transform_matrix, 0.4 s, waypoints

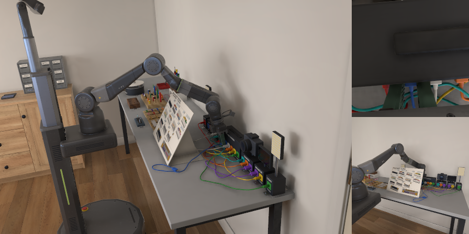R 693 -382 847, 20 -3 -98, -7 -100 1, 16. Base. Camera -18 -1761 1619, 29 88 -37, 94 -34 -7
matrix: 0.977 -0.068 0.205 0.693 -0.063 -0.998 -0.028 -0.382 0.206 0.015 -0.978 0.847; gripper: 0.016
base: 0.000 0.000 0.000

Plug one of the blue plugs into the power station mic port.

matrix: 0.977 -0.069 0.203 0.692 -0.064 -0.998 -0.027 -0.381 0.205 0.014 -0.979 0.848; gripper: 0.035
